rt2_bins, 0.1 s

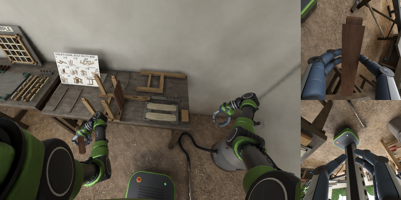R 535 -403 964, -47 23 -86, -53 -85 6, 18, tips 0 -18 146, 12 17 146, -12 17 146. L 287 517 887, -50 35 -79, -40 72 57, 35, tips 0 26 144, 12 -27 146, -12 -27 146. Base. Head 8 55. Camera 106 9 1770, 56 8 -82, 14 -99 0

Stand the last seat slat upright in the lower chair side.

0 128 128 128 128 128 128 218 128 128 128 128 128 128 128 128 128 131 121 131 129 137 119 213 128 128 128 128 128 128 128 128 128 128 128 128 128 128
